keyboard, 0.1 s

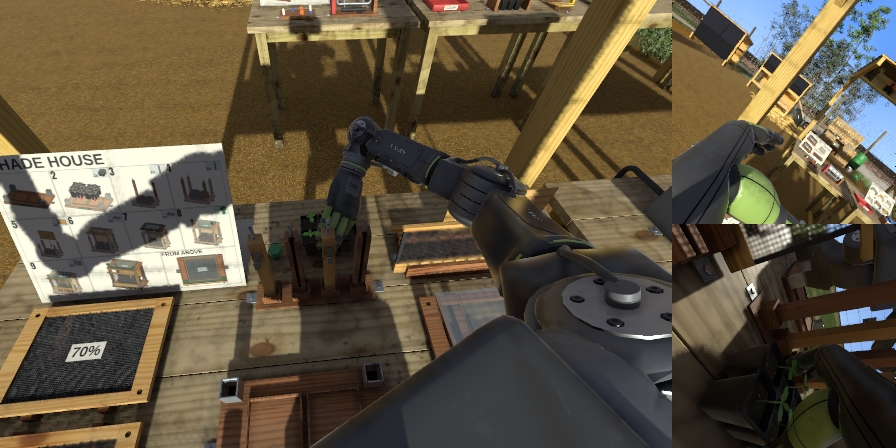R -17 553 439, -56 82 -15, 12 -9 -99, 96, tips 15 -12 123, 21 106 124, 4 106 125, -13 107 122, -28 104 102. L -503 85 171, 62 14 78, 76 17 -63, 96, tips 15 12 123, 21 -106 124, 4 -106 125, -13 -107 122, -28 -104 102. Base. Head -31 51. Camera 606, 0 77 63, 100 0 0

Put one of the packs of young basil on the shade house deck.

R> f2
